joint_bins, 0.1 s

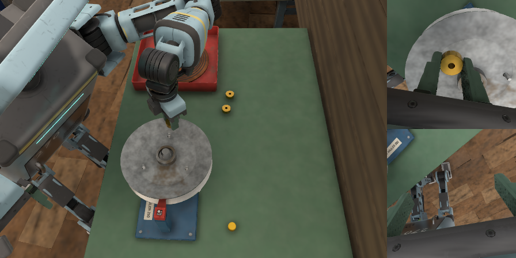R joints 20 136 45 115 -37 91 -131, 355 -248 355, 0 0 -100, 0 -100 0, 110. L joints 134 43 -82 126 -73 98 149, 387 159 191, 1 0 -100, 90 -43 0, 27. Torso joints 354. Base. Camera 712 -210 882, -31 45 -84, 87 49 -6

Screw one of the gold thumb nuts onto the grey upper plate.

128 128 128 128 128 128 128 255 128 126 128 128 128 128 129 0 128 128 128 128
